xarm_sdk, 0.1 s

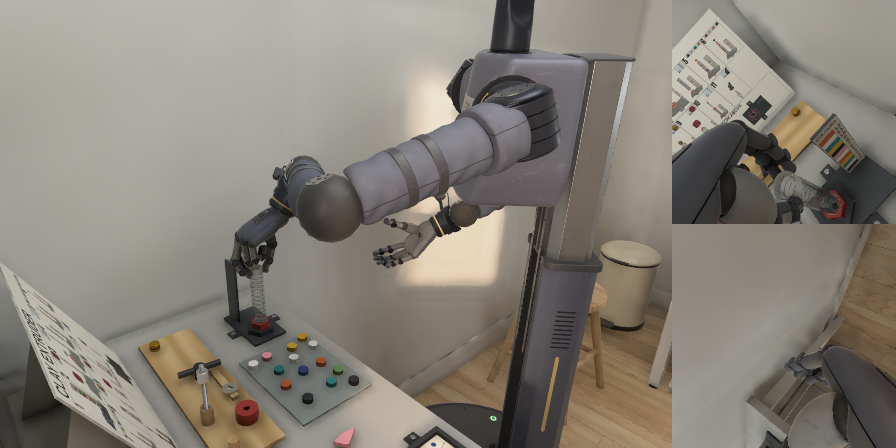R 272 -201 95, 94 32 11, 20 -25 -95, 96, tips 15 -12 123, 21 106 124, 4 106 125, -13 107 122, -28 104 102. L 532 116 157, 0 0 -100, -86 -51 0, 22, tips 15 -29 124, 24 -66 125, 6 -66 125, -10 -40 64, -21 -39 58. Base. Camera 279 1027 638, 9 -92 -38, -100 -10 0
right.set_servo_cartesian([272.3, -201.3, 95.5, -83.1, -17.2, -73.5])
right.set_gripper_position(850)
right.move_thumb(15.0, -12.0, 123.1)
right.move_index(21.1, 105.7, 124.2)
right.move_middle(4.0, 106.3, 125.3)
right.move_ring(-12.5, 106.7, 121.6)
right.move_little(-28.1, 104.4, 102.2)
left.set_servo_cartesian([532.0, 115.6, 156.9, -179.9, -0.1, -59.5])
left.set_gripper_position(192)
left.move_thumb(15.4, -29.2, 123.9)
left.move_index(23.6, -65.9, 124.9)
left.move_middle(5.9, -65.9, 124.9)
left.move_ring(-9.6, -40.1, 64.4)
left.move_little(-21.1, -39.0, 58.5)
base.move(0.0, 0.0, 0.0)

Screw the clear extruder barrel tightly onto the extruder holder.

right.set_servo_cartesian([272.1, -201.3, 95.5, -83.1, -17.2, -73.5])
right.move_thumb(14.9, -12.0, 123.1)
left.set_servo_cartesian([532.3, 115.6, 156.4, -179.9, -0.1, -69.5])
left.set_gripper_position(54)
left.move_thumb(16.0, -41.8, 120.4)
left.move_index(22.7, -59.3, 123.9)
left.move_middle(5.9, -59.3, 122.9)
left.move_ring(-9.6, -40.1, 61.5)
left.move_little(-20.1, -39.5, 55.6)
base.move(-0.3, 0.0, 0.0)
